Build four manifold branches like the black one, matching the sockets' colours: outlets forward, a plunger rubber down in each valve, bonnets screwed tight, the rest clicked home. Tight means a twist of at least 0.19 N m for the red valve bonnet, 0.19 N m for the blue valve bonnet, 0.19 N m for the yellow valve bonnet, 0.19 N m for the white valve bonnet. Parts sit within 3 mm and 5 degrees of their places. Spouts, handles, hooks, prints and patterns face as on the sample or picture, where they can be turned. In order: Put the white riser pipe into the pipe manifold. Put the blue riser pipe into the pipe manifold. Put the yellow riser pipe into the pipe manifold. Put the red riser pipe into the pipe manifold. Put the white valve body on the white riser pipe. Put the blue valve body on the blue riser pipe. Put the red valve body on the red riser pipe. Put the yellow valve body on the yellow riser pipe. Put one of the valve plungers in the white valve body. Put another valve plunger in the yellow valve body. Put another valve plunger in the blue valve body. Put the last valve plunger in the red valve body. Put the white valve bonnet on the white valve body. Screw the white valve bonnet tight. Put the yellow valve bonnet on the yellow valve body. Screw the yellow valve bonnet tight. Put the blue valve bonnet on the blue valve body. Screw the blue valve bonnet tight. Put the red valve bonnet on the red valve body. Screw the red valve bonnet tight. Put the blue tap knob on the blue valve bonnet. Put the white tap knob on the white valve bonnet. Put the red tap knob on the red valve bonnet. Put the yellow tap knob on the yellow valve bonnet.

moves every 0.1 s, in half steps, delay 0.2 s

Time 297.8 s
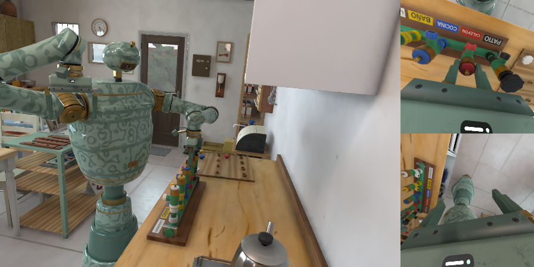C515 R402549441500600500409500458110e342528420 L497612523500600500533500594036e518566592

L500500500500610500500
L500500500500610500500e490536496
L500500500500610500500
L500500500500610500500
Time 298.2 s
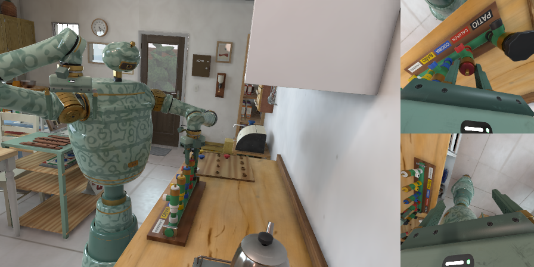C515 R402549441500600500409500458110e342528420 L497612523500600500592500539036e516572591

L500500500500610500500
L500500500500610500500
L500500500500602500500e494518496
L500500500499562498500
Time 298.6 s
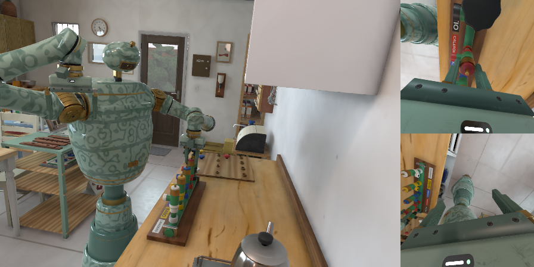C515 R402549441500600500409500458110e342528420 L497612523500600500590501457036e514578590

L500500500499522498500
hold
hold
L500500500500498500510
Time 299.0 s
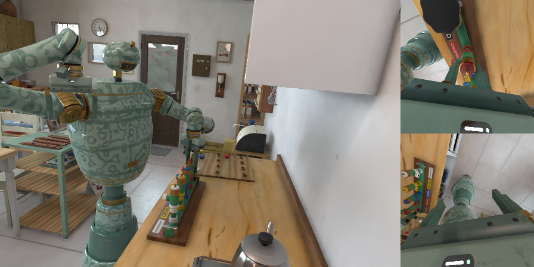C515 R402549441500600500409500458110e342528420 L496612523500600500575500433036e514580590

hold
hold
L500500500
L500500500500492500500
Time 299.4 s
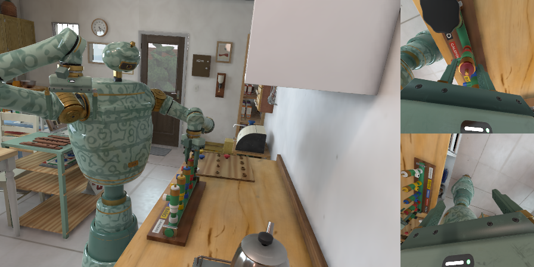C515 R402549441500600500409500458110e342528420 L497612523500600500575501434046e514580590

L501500502500454500500
L501498502500414500500
L498498501499396498500
L498500501500392500500e509472505
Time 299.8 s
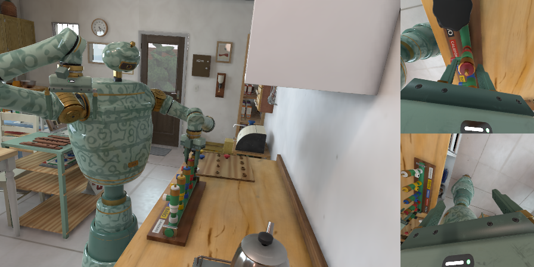C515 R402549441500600500409500458110e342528420 L497612523500600500593500463046e515576590

L500500500500392500500
L500498500500392500500
L500498500500394500500
L501498502500392500500e505476502
